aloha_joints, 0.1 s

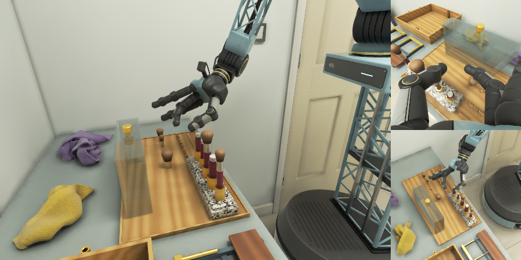R joints -31 46 -26 123 -47 -62 117, 739 262 175, 57 65 -51, 75 -66 0, 37, tips 0 -32 176, 30 125 157, 0 29 178, -30 124 157. Torso joints 573. Base. Camera 697 876 417, 2 -92 -40, -100 -1 -4
[-0.548, 0.811, -0.460, 2.141, -0.827, -1.076, 2.041, 0.24, 0.000, -0.032, 0.176, 0.030, 0.125, 0.157, 0.000, 0.029, 0.178, -0.030, 0.124, 0.157, 0.573, 0.000, 0.000, 0.000]

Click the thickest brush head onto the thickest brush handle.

[-0.427, 0.933, -0.463, 1.992, -0.984, -1.198, 2.053, 0.25, 0.000, -0.031, 0.176, 0.030, 0.125, 0.157, 0.000, 0.029, 0.178, -0.030, 0.124, 0.158, 0.572, 0.000, 0.000, -0.001]
